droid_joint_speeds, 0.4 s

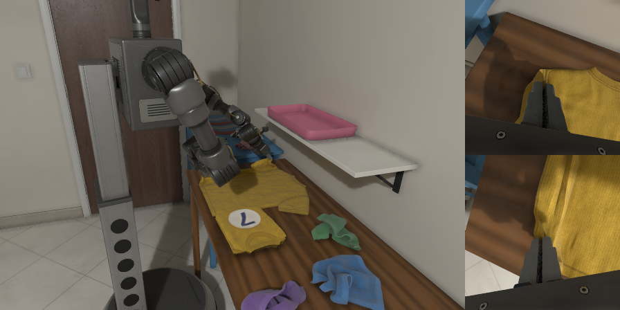R joints 26 1 -88 93 -13 -74 87, 314 142 50, 37 32 -87, 36 -91 -18, 3. L joints 59 15 -94 69 -29 -52 115, 667 120 86, 65 5 -76, 1 -100 -5, 3. Torso joints 865. Base. Camera -160 -1109 699, 41 83 -38, 90 -44 1

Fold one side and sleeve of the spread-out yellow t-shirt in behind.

[-0.09, 0.08, 0.12, 0.10, 0.01, -0.02, 0.06, 0.97, 0.06, -0.08, -0.15, 0.04, 0.07, 0.03, -0.07, 0.96, 0.002, 0.000, 0.000, 0.000]
